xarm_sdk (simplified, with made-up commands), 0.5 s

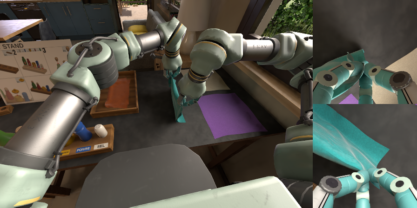R 405 -186 123, 19 4 -98, -98 2 -19, 0, tips 0 -1 145, 5 7 149, -9 1 150. L 608 -186 122, 31 -16 -94, 95 4 31, 0, tips 0 6 148, 9 -6 149, -7 -2 149. Base. Head -10 48. Camera 104 -16 478, 65 -11 -75, -17 -98 0
right.set_servo_cartesian([405.4, -185.8, 123.0, -168.9, 2.4, -90.6])
right.set_gripper_position(0)
right.move_thumb(0.0, -0.6, 145.0)
right.move_index(5.3, 7.2, 149.0)
right.move_middle(-8.8, 1.2, 150.3)
left.set_servo_cartesian([607.7, -186.2, 122.0, 161.6, 9.2, 89.5])
left.set_gripper_position(1)
left.move_thumb(0.0, 6.4, 148.4)
left.move_index(9.3, -5.8, 149.1)
left.move_middle(-6.5, -2.1, 148.7)
base.move(0.0, 0.0, 0.0)
head.move(-10.0, 48.1)

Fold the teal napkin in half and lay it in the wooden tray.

right.set_servo_cartesian([405.7, -154.3, 87.2, -167.9, 6.3, -90.6])
right.set_gripper_position(59)
right.move_thumb(0.0, 7.9, 140.2)
right.move_index(-12.8, -7.1, 136.0)
right.move_middle(14.3, -7.9, 136.0)
left.set_servo_cartesian([606.9, -154.9, 85.8, 162.9, 4.7, 89.6])
left.set_gripper_position(47)
left.move_thumb(0.0, -8.8, 140.3)
left.move_index(-11.2, 5.9, 136.8)
left.move_middle(12.6, 6.9, 136.7)
base.move(0.0, 0.1, 0.0)
head.move(-10.1, 48.1)
